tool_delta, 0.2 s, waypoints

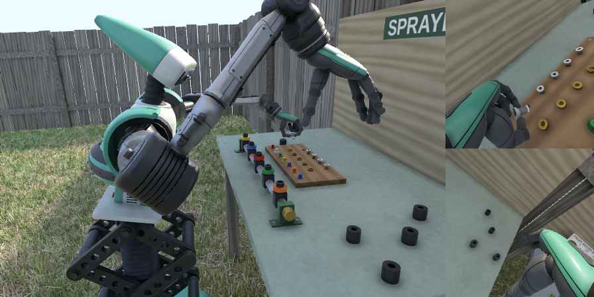R 204 129 553, 1 100 0, 99 -1 11, 96, tips 15 -12 123, 21 106 124, 4 106 125, -13 107 122, -28 104 102. L 310 407 1376, 13 97 -19, -96 17 22, 6, tips 18 -31 106, 18 -60 107, 6 -44 66, -10 -41 59, -21 -41 54. Base. Camera 485, -1 31 95, 100 5 0

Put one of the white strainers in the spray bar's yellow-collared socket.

R500500500t500500500i500500500r500500500 L507522487501489516498t500500499i500503499m500500500r500500500l500500500 B500500500
